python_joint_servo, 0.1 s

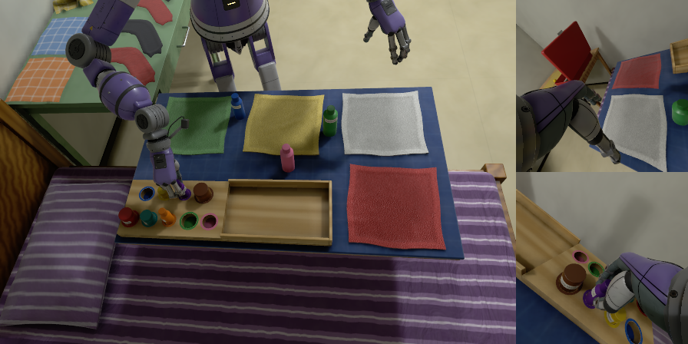R joints 45 57 -50 99 24 -52 61, 505 -310 72, 6 2 -100, 98 -21 5, 20, tips 14 29 124, 24 64 126, 7 63 125, -10 43 56. L joints 5 51 21 138 39 -95 42, 363 359 243, 0 0 -100, -94 -34 0, 96, tips 15 12 123, 21 -106 124, 4 -106 125, -13 -107 122. Torso joints 497. Base. Camera 1094 -92 992, -52 2 -85, 25 96 -13
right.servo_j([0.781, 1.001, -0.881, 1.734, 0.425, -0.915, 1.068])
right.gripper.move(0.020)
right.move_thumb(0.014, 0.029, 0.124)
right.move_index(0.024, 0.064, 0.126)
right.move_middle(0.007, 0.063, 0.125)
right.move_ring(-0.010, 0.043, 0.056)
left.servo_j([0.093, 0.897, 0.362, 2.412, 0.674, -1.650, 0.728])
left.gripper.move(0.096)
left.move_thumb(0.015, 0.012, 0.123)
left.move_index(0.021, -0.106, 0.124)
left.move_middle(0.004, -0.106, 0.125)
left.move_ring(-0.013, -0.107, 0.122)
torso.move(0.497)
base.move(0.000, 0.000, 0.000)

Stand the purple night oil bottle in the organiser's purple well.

right.servo_j([0.777, 0.997, -0.881, 1.727, 0.419, -0.908, 1.069])
right.gripper.move(0.005)
right.move_thumb(0.016, 0.045, 0.119)
right.move_index(0.022, 0.053, 0.122)
right.move_middle(0.007, 0.058, 0.123)
right.move_ring(-0.010, 0.043, 0.055)
